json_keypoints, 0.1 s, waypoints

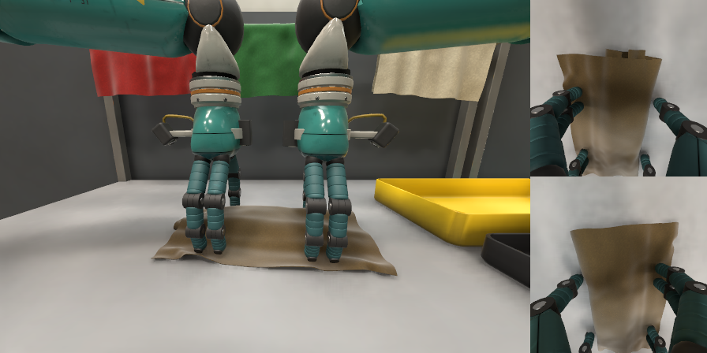R 431 -67 19, 3 1 -100, -100 9 -3, 100, tips 0 -59 145, 12 58 146, -12 58 147. L 445 59 20, 4 -1 -100, 99 -10 4, 99, tips 0 59 146, 12 -58 146, -12 -58 147. Base. Head 0 13. Camera 193 0 134, 98 0 -22, 0 -100 0
{"right": {"points": [427.3, -67.3, 138.5, 490.6, -71.8, 20.3, 371.1, -61.4, 16.8], "thumb": [0.0, -59.3, 145.3], "index": [11.5, 58.0, 146.4], "middle": [-11.5, 57.7, 146.5]}, "left": {"points": [440.4, 59.6, 139.6, 504.1, 52.9, 21.9, 385.3, 64.5, 17.5], "thumb": [0.0, 58.7, 145.5], "index": [11.5, -57.8, 146.5], "middle": [-11.5, -58.0, 146.5]}, "base": [0.0, 0.0, 0.000], "head": [0.001, 0.219]}

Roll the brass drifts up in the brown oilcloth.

{"right": {"points": [414.3, -67.6, 138.2, 476.5, -72.2, 19.6, 357.7, -61.5, 16.8], "thumb": [0.0, -59.1, 144.9], "index": [11.5, 58.2, 146.4], "middle": [-11.5, 58.2, 146.3]}, "left": {"points": [427.2, 60.9, 139.7, 489.8, 54.1, 21.5, 371.6, 65.8, 18.1], "thumb": [0.0, 58.9, 145.5], "index": [11.5, -57.5, 146.8], "middle": [-11.5, -58.4, 146.8]}, "base": [-0.1, -0.4, -0.001], "head": [0.001, 0.221]}
